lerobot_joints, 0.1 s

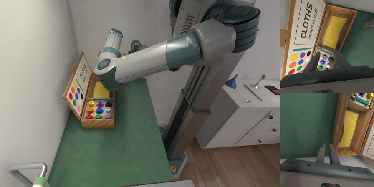R joints -18 8 11 133 14 -98 -93, 367 -330 909, 31 1 -95, 95 0 31, 16. L joints 61 -3 -87 97 47 -99 33, 501 -149 1024, 26 1 -97, -86 -46 -23, 64. Torso joints 938. Camera 429 639 1546, -17 -74 -65, -98 13 12
{"right_j1.pos": -18.1, "right_j2.pos": 8.0, "right_j3.pos": 11.4, "right_j4.pos": 132.5, "right_j5.pos": 13.5, "right_j6.pos": -97.6, "right_j7.pos": -93.0, "right_grip.pos": 13, "left_j1.pos": 61.4, "left_j2.pos": -2.5, "left_j3.pos": -87.3, "left_j4.pos": 97.0, "left_j5.pos": 46.8, "left_j6.pos": -98.9, "left_j7.pos": 32.5, "left_grip.pos": 50, "t1.pos": 937.6}

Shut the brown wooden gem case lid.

{"right_j1.pos": -18.1, "right_j2.pos": 8.0, "right_j3.pos": 11.4, "right_j4.pos": 132.5, "right_j5.pos": 13.5, "right_j6.pos": -97.6, "right_j7.pos": -93.0, "right_grip.pos": 13, "left_j1.pos": 61.7, "left_j2.pos": -2.9, "left_j3.pos": -82.8, "left_j4.pos": 94.2, "left_j5.pos": 47.8, "left_j6.pos": -100.7, "left_j7.pos": 38.3, "left_grip.pos": 73, "t1.pos": 937.6}
